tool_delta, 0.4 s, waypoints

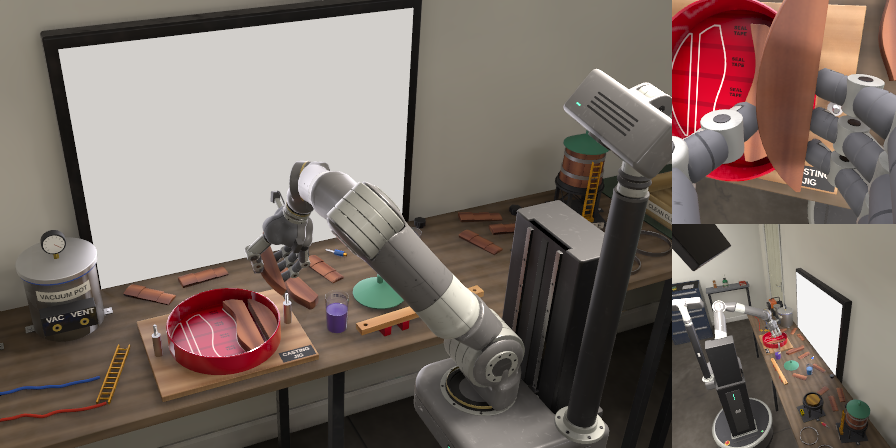R -147 1026 1532, -35 91 23, 87 23 44, 34, tips 0 -29 175, 30 28 178, 0 28 178, -30 27 177. Base. Camera 1226, 0 51 86, 100 -1 0

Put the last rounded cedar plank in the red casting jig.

R492362548502499502485t500512496i500492498m500493498r500493498 B500500500
